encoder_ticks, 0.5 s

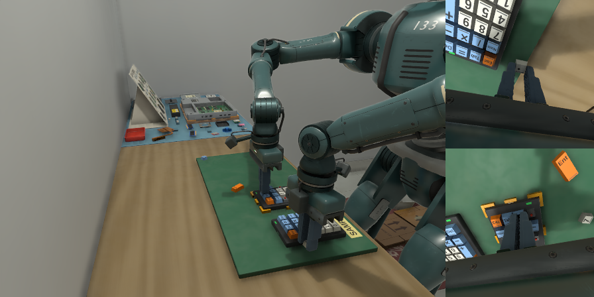R joints 86 14 -108 87 -93 71 74, 450 -20 50, -1 0 -100, 0 -100 0, 3. L joints 97 42 -123 105 -96 60 -107, 445 206 52, 5 1 -100, -18 98 0, 16. Torso joints 393. Base. Camera 709 652 447, -20 -91 -37, -97 23 -3
3023,2209,816,3035,992,2851,2890,3,3150,2527,644,3237,958,2732,834,16,393,0,0,2048

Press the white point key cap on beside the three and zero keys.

3015,2206,812,3031,984,2844,2891,7,3153,2528,647,3236,964,2736,830,11,393,0,0,2048
